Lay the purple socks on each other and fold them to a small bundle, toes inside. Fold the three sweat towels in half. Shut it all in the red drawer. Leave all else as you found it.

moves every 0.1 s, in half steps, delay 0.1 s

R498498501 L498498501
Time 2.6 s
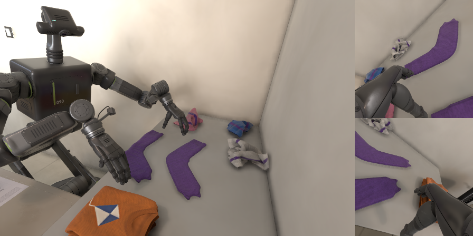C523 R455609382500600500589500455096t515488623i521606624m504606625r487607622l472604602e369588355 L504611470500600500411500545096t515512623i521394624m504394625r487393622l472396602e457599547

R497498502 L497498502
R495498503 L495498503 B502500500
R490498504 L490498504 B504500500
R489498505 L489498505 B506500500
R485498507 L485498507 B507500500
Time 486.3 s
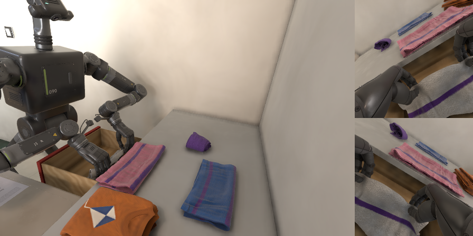C523 R431640420513598513595491471005t517539624i521559626m504558626r487552622l472553609e357600355 L444640459504598483405509530002t516458623i520440626m504442625r487447622l472445609e442591551

R510512497498500494500 L510512497498500494500
R510512497498500494500 L508512498498500494500
R508510498498500494500e500498500 L507510496e501500498
R508510498498500494500 L507510496497500497500e501500498
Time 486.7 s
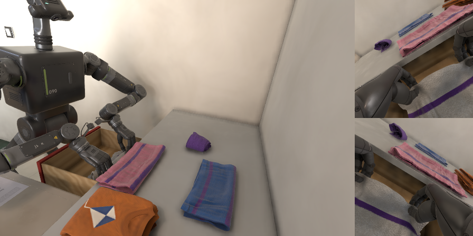C523 R433642419516598512595488471005t517539624i521559626m504558626r487552622l472553609e356600355 L446642459507598482405512530002t516458623i520440626m504442625r487447622l472445609e441592551

R507510496 L510508497496498495500e499500498
R507510496499500496500 L508510498498500494500
R508508498499500496500 L506508498499500496500i500515495
R506510498499500496500 L506510498499500496500
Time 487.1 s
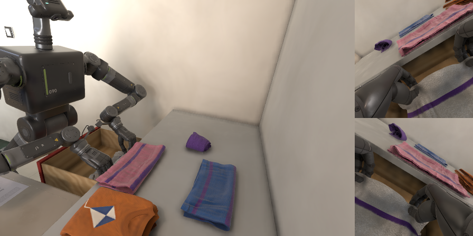C523 R435645418519598511595485471005t517539624i521559626m504558626r487552622l472553609e356600356 L447644458510598481406516530002t516458623i520440626m504442625r487447622l472445609e441592551

R506508498499500496500 L506508498499500496500
R506506498499500496500 L506508498499500496500t501483493m500506498l500501500
R506506498499500496500 L504506499499500496500
R504506499499500496500 L504506499
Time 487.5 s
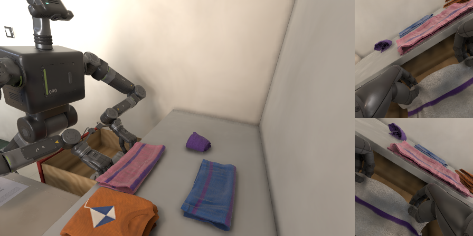C523 R436646418521597510594482471005t517539624i521559626m504558626r487552622l472553609e355601356 L449646458512597480406518529002t516458623i521441626m504442625r487447622l472446609e440593551

R502506499499500496500 L504506499499500496500t501482492r500501500
Li499515494
hold
R500500500
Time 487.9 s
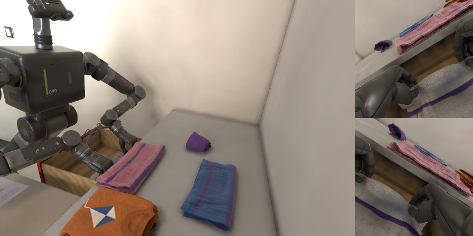C523 R437647418523597509594481471005t517539624i521559626m504558626r487552622l472553609e355602357 L449647458514597479406520529002t517458623i521441626m504442625r487448622l472446609e440593551

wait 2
R500500500 L502500499
R502502499499500498500 L504502499499500498500
R506504498499500496500 L506504498
R507506496499500496500 L506506498499500496500
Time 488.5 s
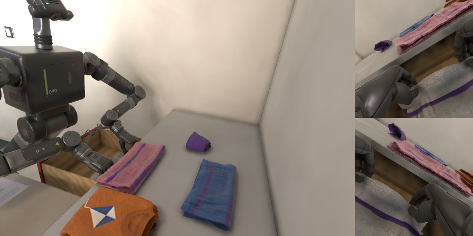C523 R438648418524597509594480471005t517539624i521559626m504558626r487552622l472553609e355602357 L450648457515597479407520529002t517458623i521441626m504442625r487448622l472446609e440594551

R507506496499500496500 L506508498499500496500
R506508498498500494500 L506510498498500494500
R506508498498502494500 L506510500
R504510499 L504510501499498496500
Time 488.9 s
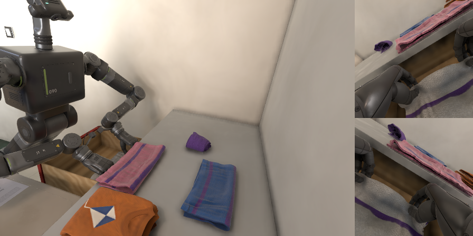C523 R439650417527596508593476471005t517539624i521559626m504558626r487552622l472553609e354603358 L451650457517596478407523529002t517458623i521440626m504442625r487448622l472446609e439595550

R504508499499500496500 L504508499497498497500
R504510499499500496500 L504510499499500496500
R504510499499500496500 L506510498499500496500
R504510499499500496500 L504510499499500496500
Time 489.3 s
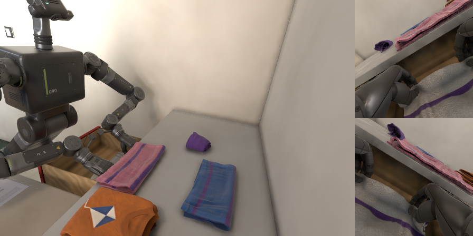C523 R440652417529595507592474471005t517539624i521559626m504558626r487552622l472553609e354604359 L453652457520595478408526528002t517458623i521440626m504442625r487448622l472446609e438596550

R504510499 L504510499
R504512499499500498500 L504510499499500498500
R501512498499500498500 L504510499499500498500
R498494501 L498494501
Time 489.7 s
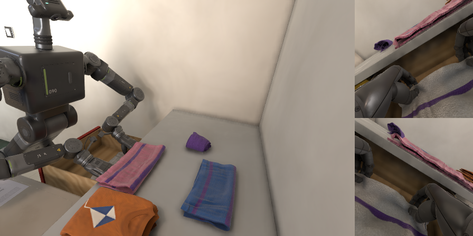C523 R441654416531595507592472471005t517539624i521559626m504558626r487552622l472553609e353605359 L453654457521595477408527528002t517458623i521440626m504442625r487448622l472446609e438597550

hold
hold
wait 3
Lt501484494i499515495
R500496500t499508498 L500496500t501486495i499514496m500505498
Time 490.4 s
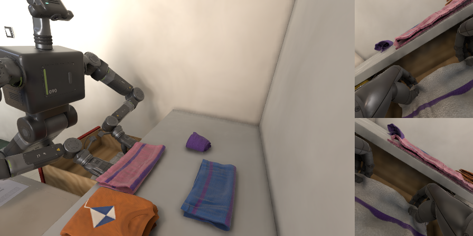C523 R441653417531595507592472472005t517539624i521559626m504558626r487552622l472553609e353605359 L453653457522595477408528528002t517458623i522440626m504442625r487448622l472446609e438596550

Rt499505499i499495499m500497499r500502500l500502500 Lt500491496i499511496m500503498r500499500l500498500
R498494501t498499500i500499499m500500499r500506500l500506500 L500494500t499500500i499505498m500500499r500495500l500495500
R498494499t498493501i500503500m500504500r501508499l500509500 L498494501t498509501i499498499m500495500r500492500l500492500
R498494499t498496500i500500499m501501499l501507500 L498494501t498507501i500500499m500498500
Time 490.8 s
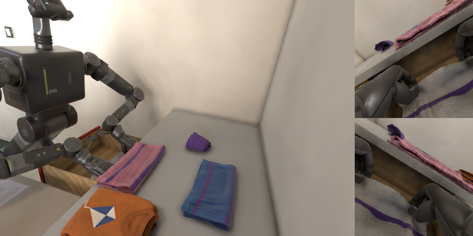C523 R440652417531595507592472472008t516536624i521560625m503559625r487557622l472559609e353604359 L453652457522595477408528528005t516461623i521441626m504441625r487444622l472442609e438596550

R498494501t499491500i500506500m501507500r500509500l500509500 L498494501t499513501i500494499m500493500r500491500l500492500
R498494501t499497500i500501500m500501500r500503500l500503500 L498494501t499505501i500498500m500499500r500496500l500497500
R498494501t500493500i500507500m500507500r500507500l500507500 L498494501t500507500i500493500m500494500r500493500l500493500
Rt500499500i500502500m500502500r500502500l500502500 L498494501t500501500i500498500m500498500r500497500l500497500
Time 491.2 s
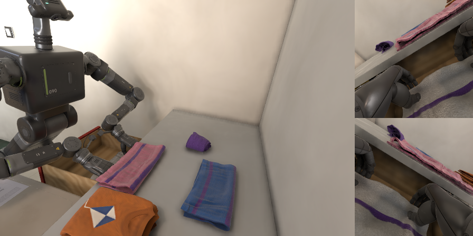C523 R440652417531595507592472472019t515529625i521563625m504563625r488564621l472566609e353604359 L453652457522595477408528528019t515471625i521436625m504437625r487436622l472435609e438596551

R500496500t500494500i500507500m500507500r500507500l500507500 Lt500506500i500493500m500493500r500493500l500492500
R500496500l500505500 L498496501l500495500
hold
hold
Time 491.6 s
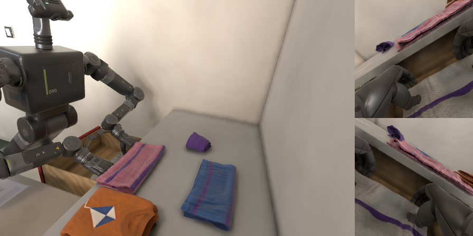C523 R440651417531595507592472472031t515524625i521570625m504570625r488570621l472572609e353604359 L453651457522595477408528528031t514476625i521430625m504430625r487430622l473428609e438596551

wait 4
L500500500
hold
hold
hold
R496492501501500502500 L498492501
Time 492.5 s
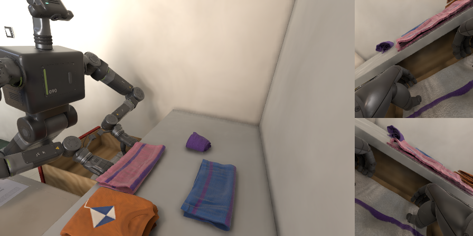C523 R440651417531595507592472472032t514524625i521570625m504570625r488571621l472573609e353604359 L453651457522595477408528528032t514477625i521430625m504430625r487429622l473427609e438596551

R494486502 L496486501501502502500t501500500i500501500
R494482500501500502500 L496482501
R494480500501500502500i500499500m500499500l500499500 L494480502499500502500t500499500m500501500r500501500
R494478500 L492478502499500502500
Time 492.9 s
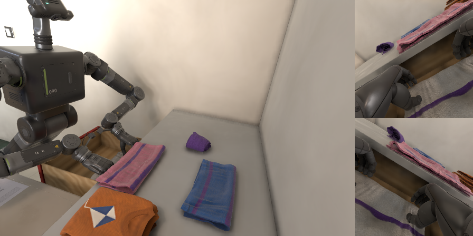C523 R439648417530595508592474471032t514524625i521570625m504570625r488571621l472573609e353603358 L452648457520595477408527529032t515477625i521430625m504430625r487429622l473427609e438595551

R494476502502500501500t501501500r500499500 L493478504t500499500l500501500
R492476502503500503500 L495476504499500502500
R492474502 L494472502499500504500
R492470502502500506500 L492470502502502506500e513484502
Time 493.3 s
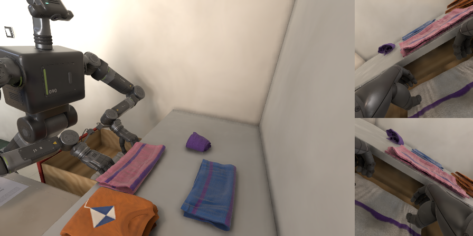C523 R438643417528596509593475471030t515524625i521569625m504569625r488570621l472572609e353602357 L450644458518595476407525529030t515476625i521430625m504431625r487430622l473428609e439594553

R490468501503500510500e514484490 L490468503502502508500e515482500
R490466503503500512500e517482489 L490466503503500510500
R488464503503500512500e516484489 L488464503503500512500
R488462503503500512500e516486491 L488462501503500512500
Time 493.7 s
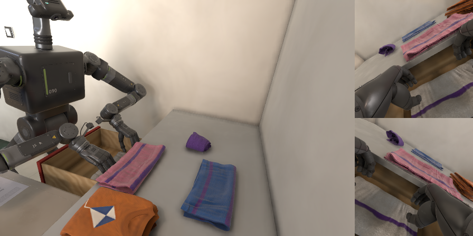C523 R435637418522597511594482470030t515525625i521569625m504569625r488570621l472572609e356599355 L448637459512597478406519530030t515476625i521430625m504431625r487430622l473428609e441590553

R488460501503500512500e518486491 L488458501504500513500
R492456500503500512500 L491456498503500512500
R495454497503500512500t500499500 L495454497503500512500l500499500
R502448493502500508500 L500450494502500508500
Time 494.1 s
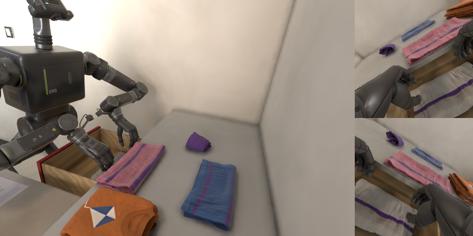C523 R433629418514598513595491470030t515524625i521569625m504569625r488570621l472572609e360596353 L446629459504598480405510530030t515476625i521430625m504431625r487430622l473428609e444587552

R505446490502500506500i500501500m500501500r500501500l500501500 L505446490504500505500t500501500m500499500r500499500
R511444486 L511444486
R516444483501500504500 L516444483501500504500i500499500e526474476
R520450482 L519450480e526472476
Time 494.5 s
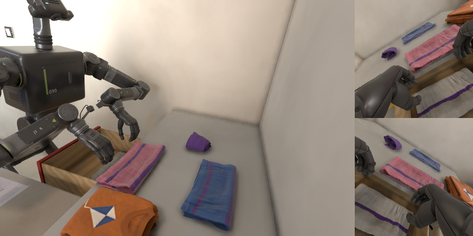C523 R435618415511598514595494470032t515524625i521570625m504570625r488571621l472573609e364592351 L448618456501598481405507530031t515477625i521430625m504430625r487429622l473427609e449583547

R523460479501500504500t500499500i500501500m500501500r500501500l500501500 L523458479501500504500t500501500m500499500r500499500l500499500
R528468475 L528466475
R535470469m500501500r500501500e511472486 L535472469i500499500m500499500l500499500
R543474462t500499500e511472486 L541476463
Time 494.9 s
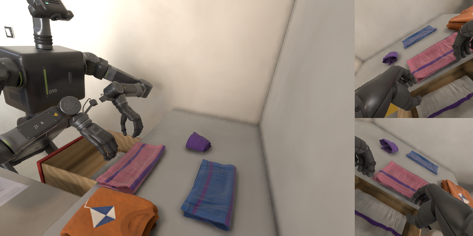C523 R441611411509598515595496470033t515523625i521571625m504571625r488572621l472573609e367587349 L454611451499598482405505530033t515477625i521429625m504429625r487428622l473427609e453579542

R548478459500500500500t500499500i500501500m500501500r500501500l500501500e511474488 L549476461t500501500i500499500m500499500r500499500l500499500
R551480460 L551480460i500499500
R553480459500500500500t500499500i500501500m500501500r500501500l500502500 L553480459500500500500i500499500m500499500r500499500l500499500
R551486462t500499500 L549484463t500501500
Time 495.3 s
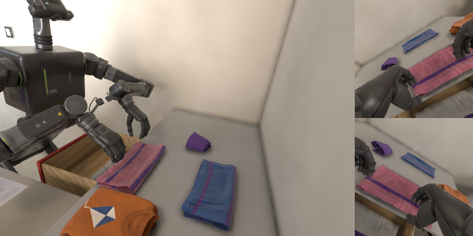C523 R451608402508598515595496470035t515522625i521572625m504572625r488572621l472574609e370583347 L464608443499598482405504530035t515478625i521428625m504428625r487428622l473426609e456577536

R548488465500500500500i500501500m500501500r500501500 L548488465i500499500m500499500r500499500l500499500
R541492469t500499500 L543494469500500500500
R538494472500500500500 L538494472499500502500e508488477
R533500476501500502500 L533498478
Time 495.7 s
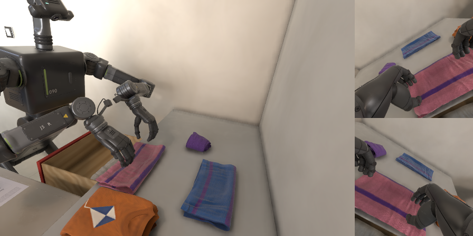C523 R460606395508599515595497470037t515521624i521573625m504573625r488573621l472575609e373581348 L473606436498598483405503530036t515479625i521427625m504427625r487427622l473425609e458575530

R531500478t500499500 L530502481t500501500
R528504481 L528504481500500500500
R527504484500500500500 L528504481
R525506484 L526506482
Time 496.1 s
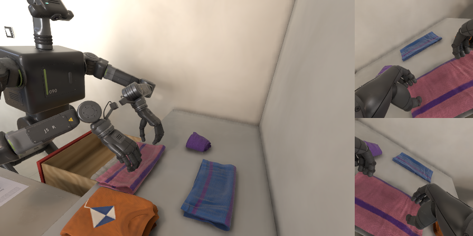C523 R466607391507599516595498470037t515521624i521573625m504573625r488573621l472575609e375580349 L479607432497598483405502530037t514479625i521427625m504427625r487427622l473425609e458575526

R523508485501500502500r500501500 L523508487501500502500i500499500r500499500l500499500
R521510487 L519510488
R519510488 L519510488
R517512489 L518512491
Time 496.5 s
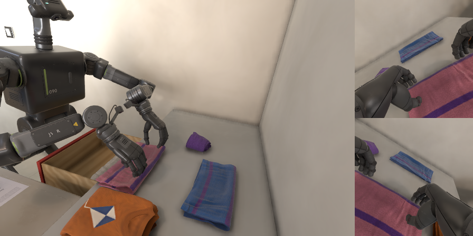C523 R471610388506599516596500470038t515521624i521573625m504573625r487574621l472575609e377580350 L484610429496598483405501530038t514479625i521426625m504427625r487426622l473424609e458575524

R516512489 L516512491
R512512492 L512512492501500502500
R511512495501500502500t500499500i500501500m500501500l501501500 L510512493t501501500m500499500
R512512497 L511512495
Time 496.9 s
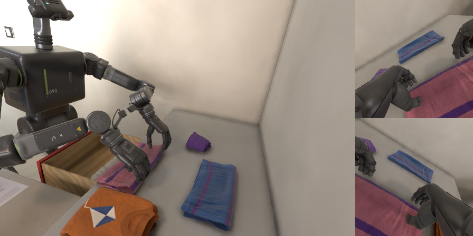C523 R474612386505599516596500470038t515520624i521573625m504573625r487574621l472576609e378581351 L487612427495598483405500530038t515479625i521426625m504427625r487426622l473424609e458576522

R510510497 L510512497
R505506496 L506506498
hold
R498498501
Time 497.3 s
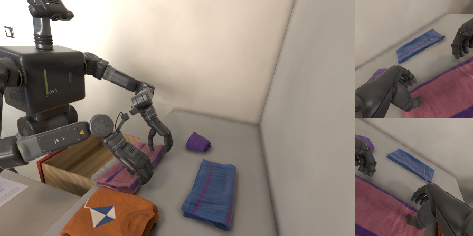C523 R476614386505599517596500470039t515520624i521574625m504574626r487574621l473576609e379581352 L488614426495598483405500530039t515480625i521426625m504426625r487426622l473424609e458576521

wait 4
R499496502 L497496503
hold
hold
hold
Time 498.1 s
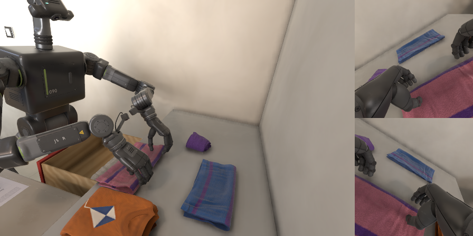C523 R476614386505599517596500470039t515520624i521574625m504574626r487574621l473576609e379581352 L488614427495598483405500530039t515480625i521426625m504426625r487426622l473424609e458576521

hold
R499500502e499492498 L500500500e500492500
Re498488501 Le498488499
Re495484506 Le494484500
Re494482508 L497500503e489484499
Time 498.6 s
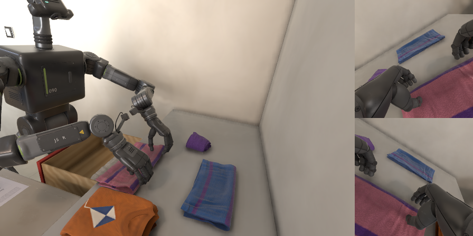C523 R476614386505599517596500470039t515520624i521574625m504574626r487574621l473576609e379579352 L488614426495598483405500530039t515480625i521426625m504426625r487426622l473424609e458574521

R498500501e493478510 Le487480500
Re491474513 Le485476498
Re492472515 Le482472497
Re492470515 Le482470497
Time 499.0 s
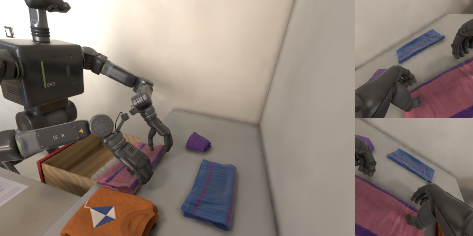C523 R476614386505599517596501470039t515520624i521574625m504574626r487574621l473576609e377574354 L488614427495598483405500530039t515480625i521426625m504426625r487426622l473424609e455570521

Re494470514 Le482472495
Re494470514 Le484472494
R498498501e494470514 Le484470494
Re496472514 L498498501e486472494
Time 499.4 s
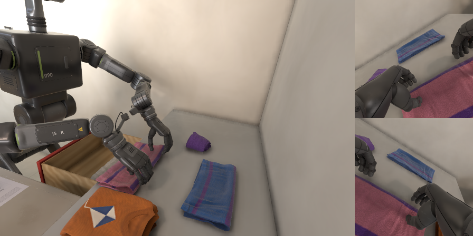C523 R475614386504599517596501471039t515520624i521574625m504574626r487574621l473576609e375568357 L488614427495598483405500530039t515480625i521426625m504426625r487426622l473424609e451564521

R499496502e497474511 Le488476495
Re499480511 L498498501e490482495
Re498484509 Le493484496
R498496501 L499496502
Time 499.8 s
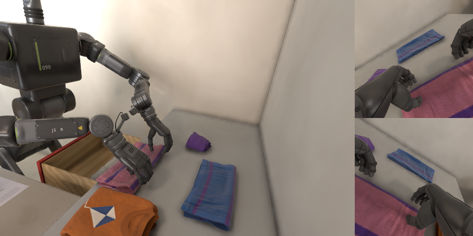C523 R476614386505599517596501470039t515520624i521574625m504574626r487574621l473576609e375564359 L488614426495598483405500530039t515480625i521426625m504426625r487426622l473424609e449559520

L499496502
hold
hold
hold
hold
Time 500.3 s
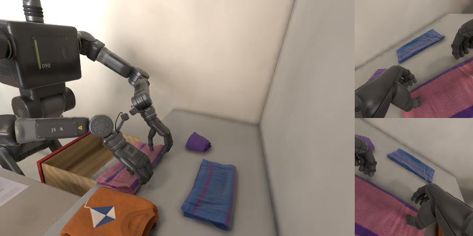C523 R475614386505599517596500470039t515520624i521574625m504574626r487574621l473576609e375563359 L488614427495598483405500530039t515480625i521426625m504426625r487426622l473424609e449559520

R490492507499500498500 L490492507499498498500
R481488514499500496500 L481488514
R474486518497500497500 L474486518499500496500
R473486521497500497500 L473486521498500494500
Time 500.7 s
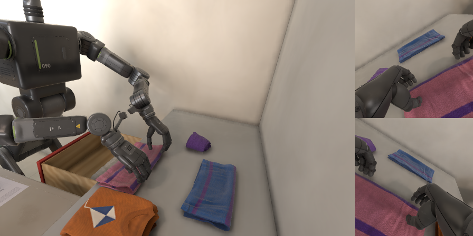C523 R473613388506599516596498470039t515520624i521574625m504574626r487574621l473576609e372564358 L486613428496598483405502530039t515480625i521426625m504426625r487426622l473424609e449560523

R471488523499500496500 L471488521498500494500
R469488524498500494500 L469490524498500494500
R467488524498500494500 L467490524498500494500
R466490527498500494500 L466490527500500494500e493498527
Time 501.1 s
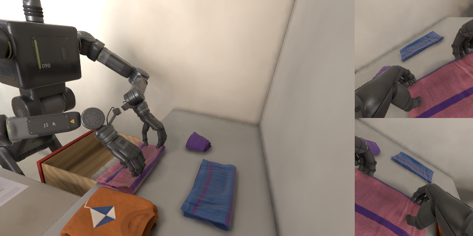C523 R467611392510598514595495470039t515520624i521574625m504574626r487574621l473576609e368565357 L480611433501598482405506530039t515480625i521426625m504426625r487426622l473424609e448561528

R462492528496500493500 L462492528500500494500e494498529
R460494528496500493500 L460494528500500494500
R459498531496500493500 L459498531498500494500
R460496533498500492500i500499500m500499500 L459496531498500492500m500501500
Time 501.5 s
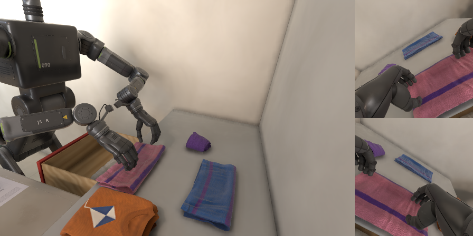C523 R460610397515598512595489470039t515520624i521574625m504574626r487574621l473576609e362568356 L473610438505598481405511529039t515480625i521426625m504426625r487426622l473424609e446561534

R458498533498500492500e474510497 L458498533498500492500
R456500534497500490500 L456500534497500490500
R451506537497500488500 L451506537497500488500
R445514541495500489500 L445514541497500488500e475516536
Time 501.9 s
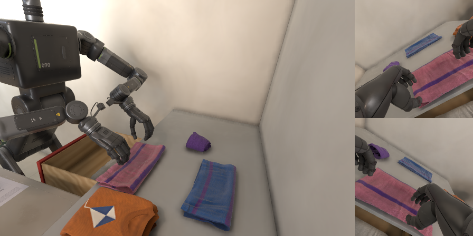C523 R451610404521597510594482471038t515520624i521573625m504573625r487574621l473576609e356571356 L464610445512597479406518529038t515480625i521426625m504427625r487426622l473424609e442564542

R446520543495500489500 L445520541496500487500e475516536
R446524543496500487500 L445526541496500487500e471518536
R451530539496500487500t500501500 L451530537496500487500
R458532533496500487500 L458532533497500488500
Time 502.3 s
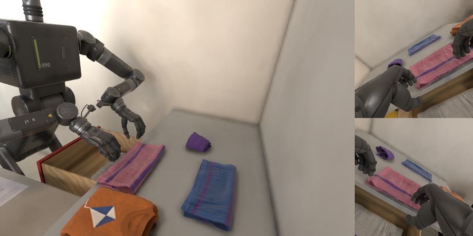C523 R441615412530595507592473471038t515520624i521573625m504573625r487574621l473576609e348577360 L454615453521595477408527528038t515480625i521426625m504427625r487426622l473424609e437568549

R468534526496500487500 L468534526497500488500
R478532519496500487500 L478532519497500488500
R490532509497500488500 L488532510496500487500
R495534506497500488500 L495534506496500487500
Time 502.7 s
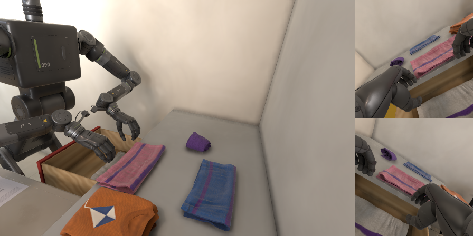C523 R437622416538592504589464472038t515521624i521573625m504573625r487574621l473576609e341582364 L449622457529592474411536527038t515480625i521426625m504427625r487426622l473424609e431572552

R497534505497500488500e485512513 L499534502496500487500e487514498
R497534505496500487500 L499534502497500488500e490514495
R499534502496500487500 L499534502497500488500e488514495
R498534501497500488500 L497534503497500488500
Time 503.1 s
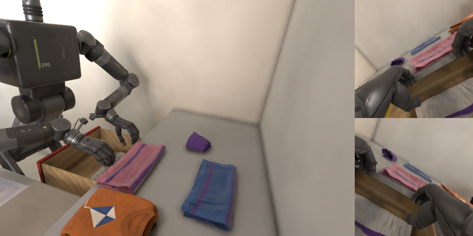C523 R437629417546589502586456473038t515521624i521573625m504573625r487574621l473576609e338585367 L449629458537589472414544527038t515480625i521426625m504427625r487426622l473424609e428575552

R499532502497500490500 L499532502497500488500
R499532502497500490500 L498532501497500490500
R500530500497500490500 L501530502497500490500
R500528500498500492500 L499528502498500492500
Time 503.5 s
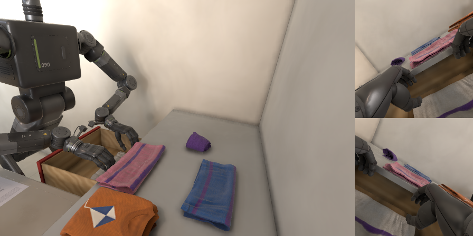C523 R436635417552585500582449474038t515521624i521573625m504573625r487574621l473576609e335587370 L449635458543585470418551526038t515480625i521426625m504427625r487426622l473424609e425578550

R500526500498500492500 L500526500498500492500
R500524500498500494500 L500522500498500494500
R499514498499500496500 L500514500
R500504500
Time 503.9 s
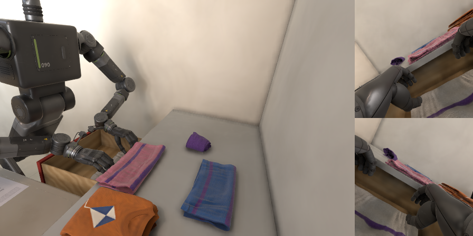C523 R436640417556583499580446475038t515521624i521573625m504573625r487574621l473576609e334589373 L449640458547583469420554525038t515480625i521426625m504427625r487426622l473424609e423581549

hold
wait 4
R503500497 L504500499
hold
hold
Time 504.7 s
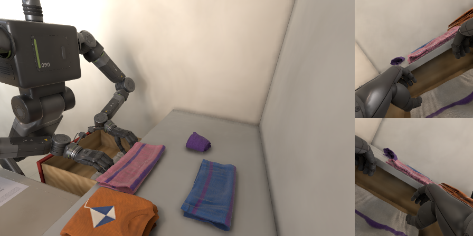C523 R437640417556583499580446475038t515521624i521573625m504573625r487574621l473576609e334589373 L449640458547583469420554525038t515480625i521426625m504427625r487426622l473424609e423581549

hold
R500490500501500502500 L499490498501500502500
R502480499502500506500 L501480498500500506500e511490503
R501472498502500508500 L502472499500500508500e514486506
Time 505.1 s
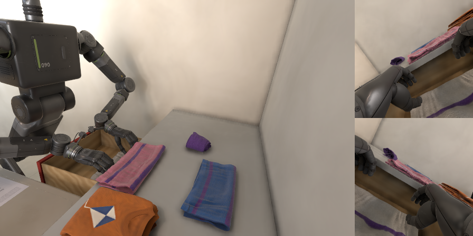C523 R437638417555584499581447475038t515521624i521573625m504573625r487574621l473576609e335588372 L449638458545584469419553525038t515480625i521426625m504427625r487426622l473424609e424580549

R501470498502500508500 L502472499502500508500e515484508
R499468498505500509500 L502470499503500510500
R502466499505498509500t500499500i500501500m500501500 L501466498503500510500m500499500
R501466498505498511500 L501464498503500512500
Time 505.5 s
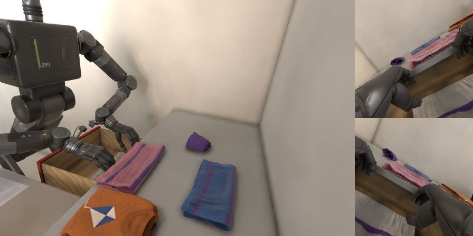C523 R437632417550587502584452474038t515521624i521573625m504573625r487574621l473576609e336586369 L449632457540587470416547526038t515480625i521426625m504427625r487426622l473424609e427577551

R501464498503500512500e518482476 L501464498503500512500
R501462498504500513500 L501462498503500512500
R503462495506500513500 L501462496504500513500
R503462495506500513500 L501462496504500513500
